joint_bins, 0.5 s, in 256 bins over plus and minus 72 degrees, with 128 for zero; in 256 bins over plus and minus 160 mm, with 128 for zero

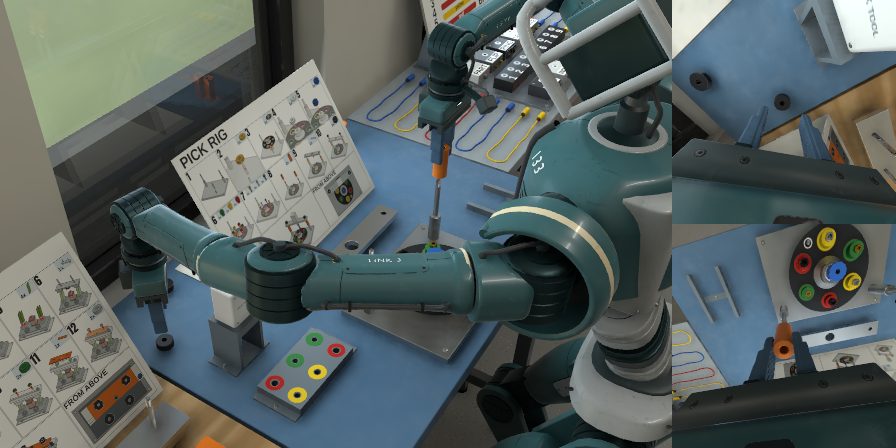R joints 117 39 -101 122 -69 84 -101, 351 -117 1011, 0 0 -100, -1 100 0, 24. L joints 93 39 -106 52 -80 80 -123, 595 371 881, -1 0 -100, -71 70 0, 44. Torso joints 356. Base. Camera -139 934 1780, 44 -64 -63, -83 -56 -1

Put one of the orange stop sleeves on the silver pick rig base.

128 128 128 128 128 128 128 29 126 126 128 124 128 127 126 101 128 128 128 128
